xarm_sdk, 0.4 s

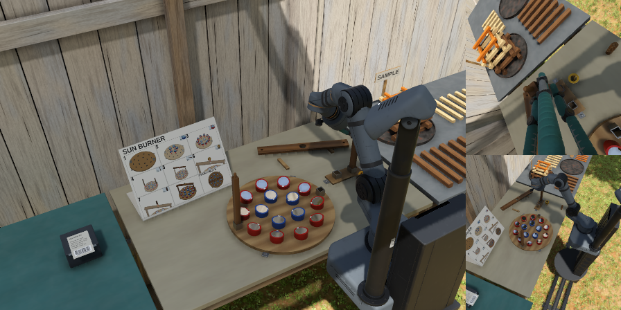R 567 -290 218, -2 -71 -71, -100 2 0, 31. Base. Camera -665 893 1409, 71 -35 -62, -47 -88 -4
arm.set_servo_cartesian([567.2, -289.8, 217.5, 179.7, -44.9, -91.1])
arm.set_gripper_position(203)
base.move(0.0, 0.0, 0.0)

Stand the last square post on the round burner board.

arm.set_servo_cartesian([567.6, -289.7, 223.5, 179.6, -44.8, -91.0])
arm.set_gripper_position(145)
base.move(0.0, 0.1, 0.0)
